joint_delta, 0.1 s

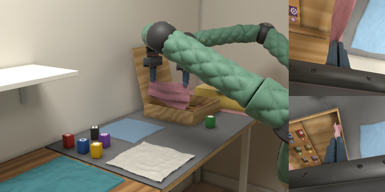R joints 120 41 -105 112 -68 86 -112, 686 -121 210, 0 0 -100, 1 100 0, 2. L joints 118 6 -115 68 -56 82 -126, 885 -122 209, 0 0 -100, 0 100 0, 2. Torso joints 462. Base. Camera -120 1277 564, 59 -77 -25, -80 -60 -1

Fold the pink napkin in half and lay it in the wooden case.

R484509493512480489502503 L487496497505491485508498 B500500500
